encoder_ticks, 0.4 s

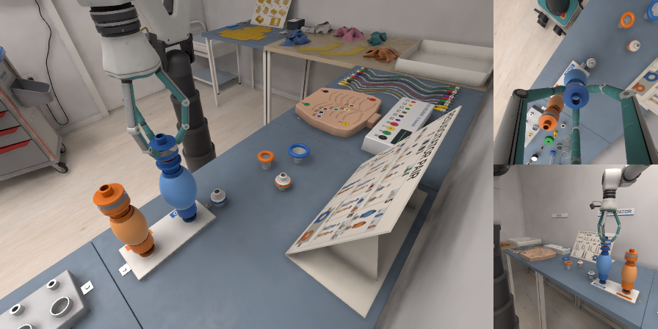R joints 82 72 -81 107 -92 92 -153, 444 -334 265, 0 0 -100, 99 13 0, 47, tips 0 -29 199, 26 15 199, -26 15 199. Torso joints 474. Base. Camera 844 -484 540, -54 52 -67, 73 68 -6
2982,2867,1126,3266,996,3097,311,47,0,-29,199,26,15,199,-26,15,199,474,0,0,2048

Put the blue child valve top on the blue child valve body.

2969,2866,1121,3265,987,3081,311,32,0,-15,196,4,3,192,-4,3,192,474,0,0,2048
